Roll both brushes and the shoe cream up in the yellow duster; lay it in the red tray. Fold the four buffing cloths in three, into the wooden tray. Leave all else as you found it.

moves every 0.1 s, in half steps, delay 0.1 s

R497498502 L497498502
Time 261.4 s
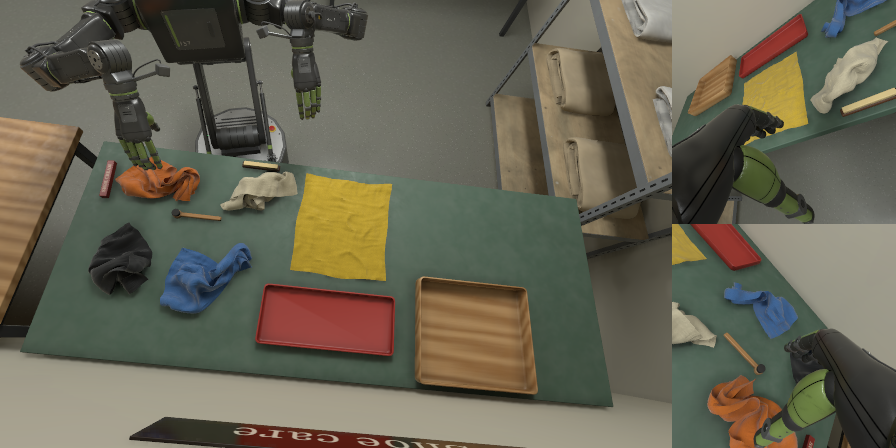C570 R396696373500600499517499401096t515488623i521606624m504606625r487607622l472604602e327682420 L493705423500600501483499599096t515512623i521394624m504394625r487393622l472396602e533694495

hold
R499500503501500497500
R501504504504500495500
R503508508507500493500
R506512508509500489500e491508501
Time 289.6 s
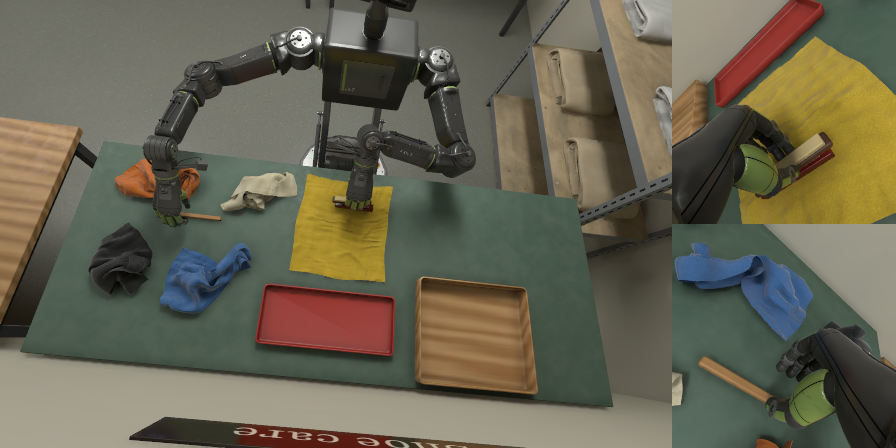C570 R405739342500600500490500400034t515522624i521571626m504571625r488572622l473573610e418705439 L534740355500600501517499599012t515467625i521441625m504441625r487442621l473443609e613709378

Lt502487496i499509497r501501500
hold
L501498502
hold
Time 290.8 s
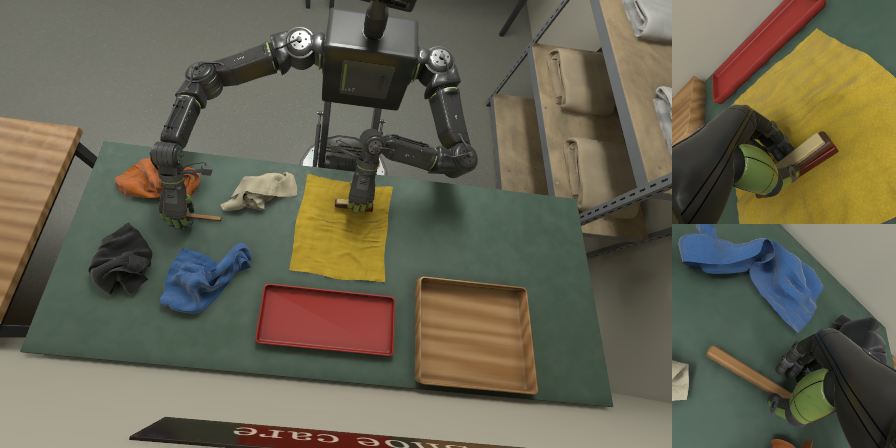C570 R405748343500600500490500400028t515525624i521568625m504569625r488570622l473571610e418707441 L536744355500600501517499599011t516467625i521441625m504441625r488443621l473443609e616712379

R503508501 L501506502
hold
Ri500502500
Ri500502501
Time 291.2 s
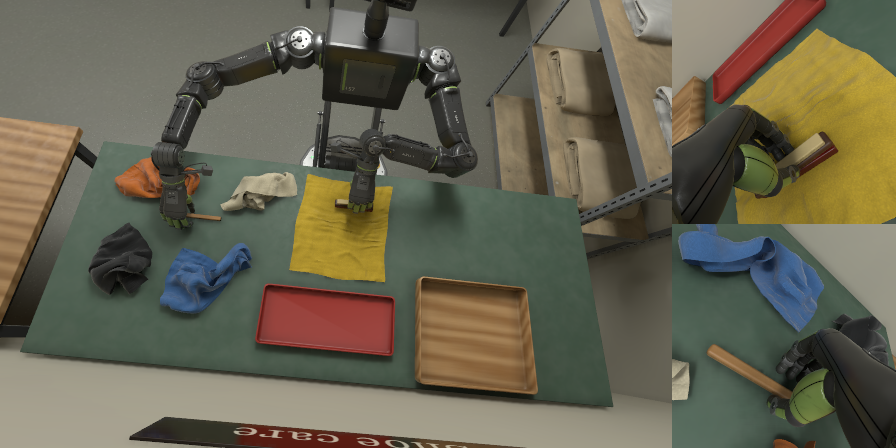C570 R405748342500600499490499401028t515525624i521568625m504569625r488570622l473571610e418708440 L536744355500600500517500599011t516468625i521441625m504441624r488443621l473443609e615712379

Rt500499500m501500501
R502506503t500505500i500497501m500496501r500495500l500495500 Lt500493498i500504498m500502499
R502500503i500496500m500495500 L501500502t500499500i500500501m500500501
R502498503t500505500i500495500m500494500r500495500l500495500 Lt500502500i500498500m500498500r500498500l500498500
Rt500505500i500493500m500494500r500495500l500494500 L502500503t500504500i500496500m500495500r500495500l500495500
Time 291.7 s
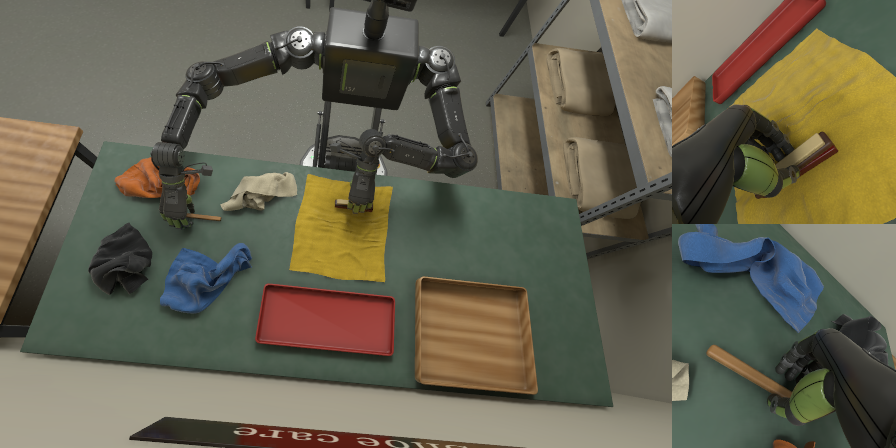C570 R405748342500600499490499401022t515529625i521566626m504565626r488565622l473567610e418708441 L536744354500600501517499599013t516469625i521440625m504441625r488443621l473443609e615712379

Rt500504500m500495500r500495500l500494500 Lt500510499i500489499m500490500r500487500l499485500e502494499
Rt500505500i500494500m500494500r500495500l500494500 Lt500511500i500486500m500489501r500487500l500486500
Rt500505500i500493500m500494500r500495500l500494499 Lt499507500i500490500l500489500
Rt500500499i500493500m500497500r500495500l500494499 Lt499502500i500497500l500495500
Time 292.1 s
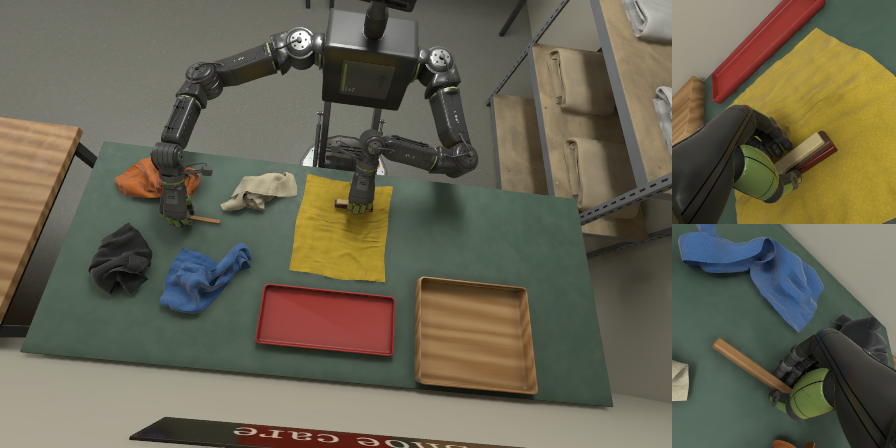C570 R405748342500600500490500401012t515533625i521560626m504559626r488560622l472560610e418708441 L536744355500600501517499599034t516478624i521428625m504431625r488430621l472429610e616711379

Rt500505499i500496499m500499499r500493500l500495500 L503498501i500501500m500498500r499498501
R502500503t501511496i500495497m500498498r500495500
Rt501518495i500494497m500497498l501500500
Ri499493497r500498499l501499500
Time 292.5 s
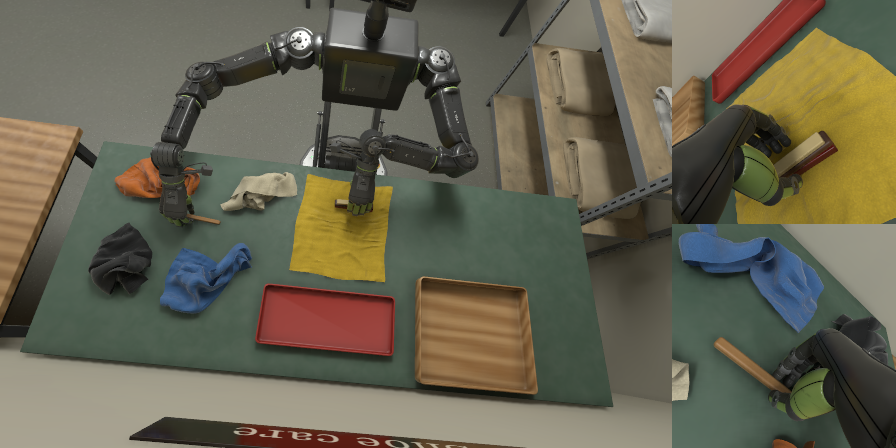C570 R405748343500600500490500400010t516533625i521559626m504557625r487554622l472555610e418708441 L536744355500600501517499599036t515479624i521428625m504428625r487427622l472426610e616711379

Ri499491497m500496499r500497499
Rl500499500
Rm501496498
Rl499499500
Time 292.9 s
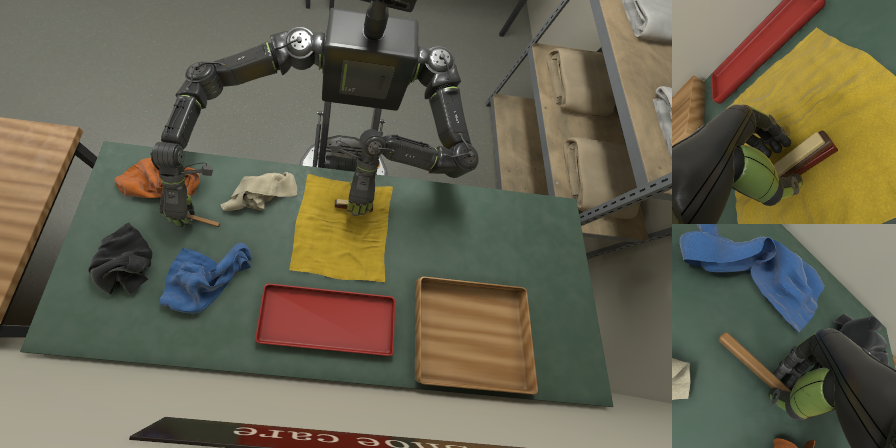C570 R405748343500600500490500400009t516534625i521559626m503557625r487553622l473555609e418708441 L536744355500600501517499599036t515479624i521428625m504428625r487427622l472426610e616711379

hold
R501490502 L501486502
R501474502 L501468502
R511454502 L508454502
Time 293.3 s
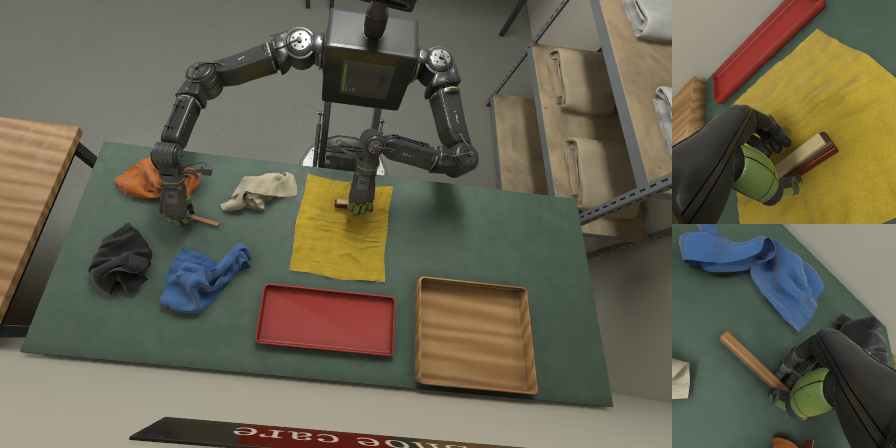C570 R405746343500600500490500401009t516534625i521559626m504557625r487553622l472554610e418707441 L536741354500600501517499599036t515479624i521428625m504428625r487427622l472426610e615710378

R527440503 L521448502
R548440506t499515495m500497499r501497499l501500500 L543456502
R571454507 L563470500
R586470508e497490507 L579482499
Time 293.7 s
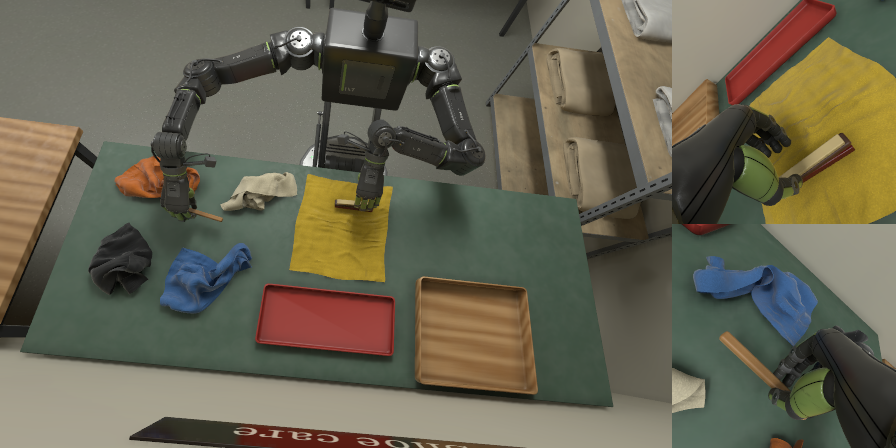C570 R415735344500600500490500401009t516534625i521559626m504557625r488553622l472554610e417704441 L544732354500600501517499599036t515479624i521428625m504428625r487427622l472426610e622706379

R592484510 L585492500
R593490511 L585498500e576498533
R594494510 L585498500e578496539
R592494510 L583498501
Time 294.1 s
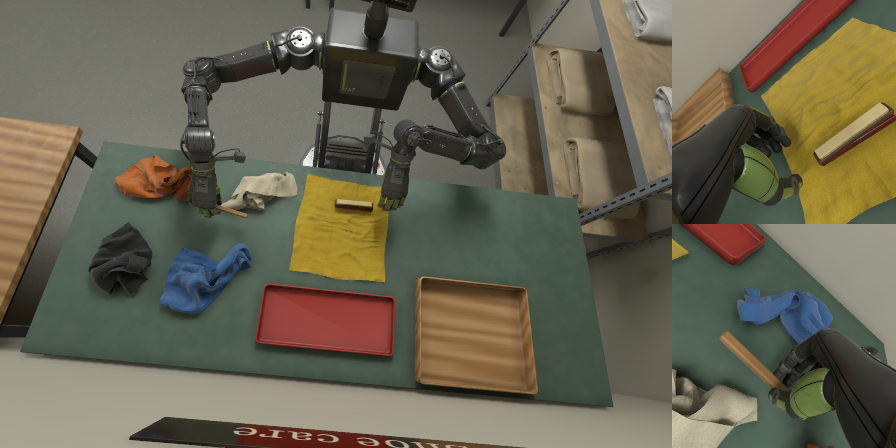C570 R435733346500600500490500401009t516534625i521559626m504557625r488553622l473554610e417703441 L563731354500600501517499599036t515479624i521428625m504428625r487427622l472426610e640706387

R589496509 L582498499
R581496507 L575498499
R572496506t498515495l500499499 L569498501
R562496506 L559500501
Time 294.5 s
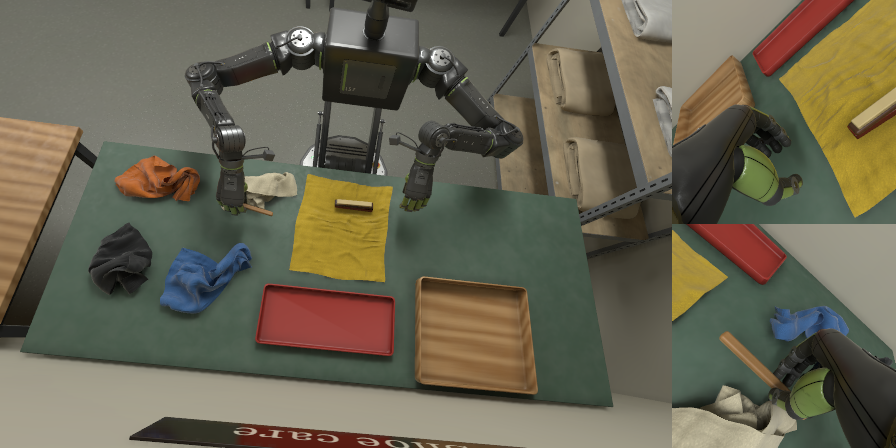C570 R453732347500600500490500401009t516534625i521559626m504557625r488553622l473554609e419705436 L580731354500600501517499599036t515479624i521428625m504428625r487427622l472426610e654706397

R553496507 L552498501
R544498504 L543498502499500498500
R534498503 L533498502
R522498504 L520498501
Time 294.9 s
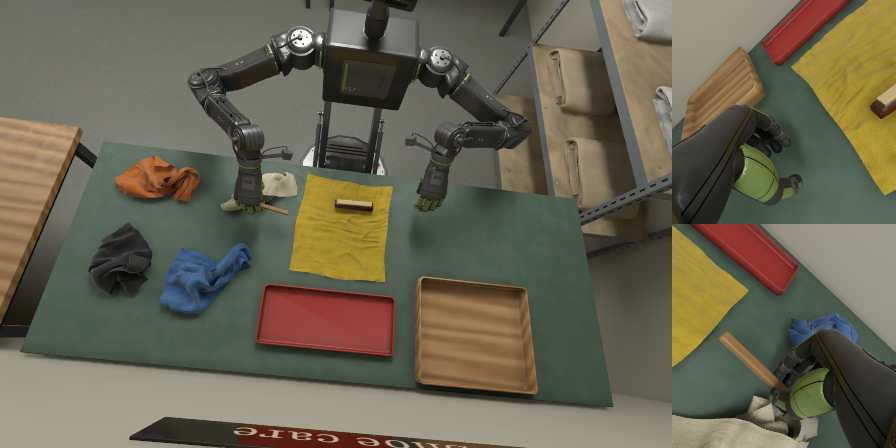C570 R463732348500600500490500400009t516534625i521559626m504557625r488553622l473553609e421706432 L589731354501600501517499599036t515479624i521428625m504428625r487427622l472426610e661705405

R509498503 L510498500
hold
hold
L499498503
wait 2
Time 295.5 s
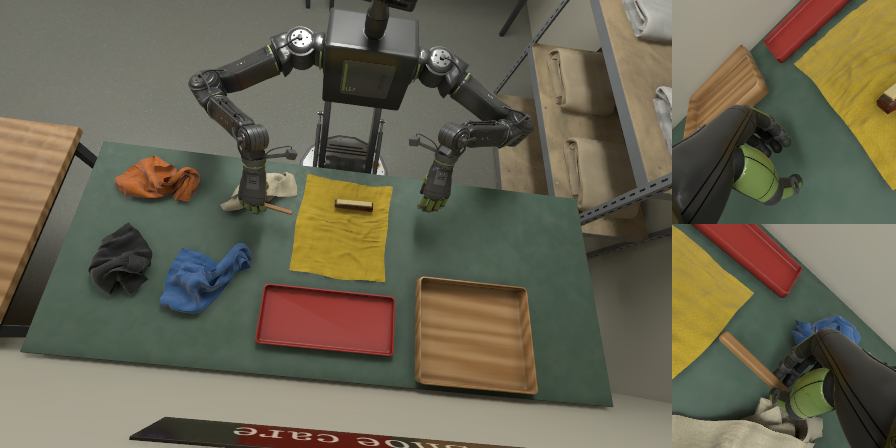C570 R464732348500600500490500400009t516534625i521559626m504557625r488553622l473553609e422706431 L590731354501600501517499599036t515479624i521428625m504428625r487427622l472426610e662705406

L499498503
R498498501
Rt497515495m500497499r500496498l500501500 L498498501
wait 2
R519498504
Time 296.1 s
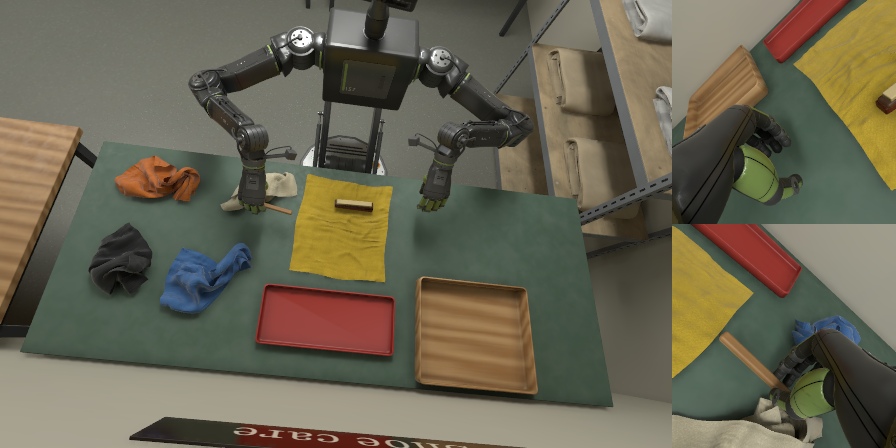C570 R464732348500600500490500400009t515534625i521559626m504557625r487553622l473554609e422706431 L590731354501600501517499599036t515479624i521428625m504428625r487427622l472426610e662705405

R539498504500496500500
R556498503500494500500e515498473
R564498502500494500500e521494464
R576498504500492500500
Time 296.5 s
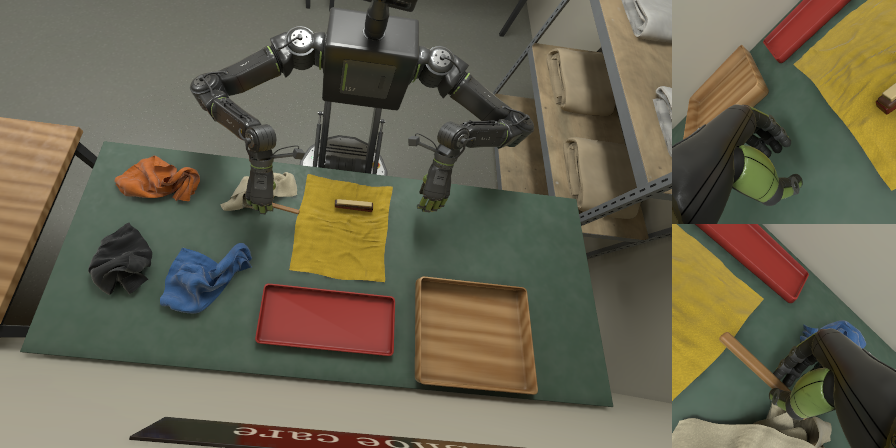C570 R473733349500600500493500400009t515534625i521559626m504557625r487553622l473554609e425705425 L590731354501600501517499599036t515479624i521428625m504428625r487427622l472426610e662705405

R583500504500490500500
R586502504498490501500
R586502504500492500500
R583502504500492500500
